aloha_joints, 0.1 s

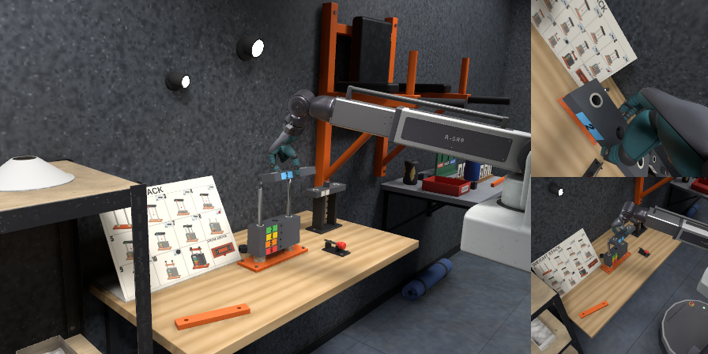R joints -30 100 147 -15 -78 8, 653 306 306, -15 -26 -95, 93 29 -23, 49, tips 17 9 123, 23 75 123, 6 71 123, -8 28 65, -17 31 56. Torso joints 700. Base. Camera -374 1196 586, 77 -60 -21, -61 -79 2
[-0.526, 1.742, 0.147, -0.257, -1.365, 0.135, 0.52, 0.017, 0.009, 0.123, 0.023, 0.075, 0.123, 0.006, 0.071, 0.123, -0.008, 0.028, 0.065, -0.017, 0.031, 0.056, 0.700, 0.000, 0.000, 0.000]

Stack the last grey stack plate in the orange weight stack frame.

[-0.508, 1.759, 0.172, -0.248, -1.377, 0.104, 0.36, 0.017, 0.039, 0.117, 0.022, 0.055, 0.119, 0.005, 0.054, 0.117, -0.008, 0.028, 0.064, -0.017, 0.031, 0.057, 0.700, 0.000, 0.000, 0.000]
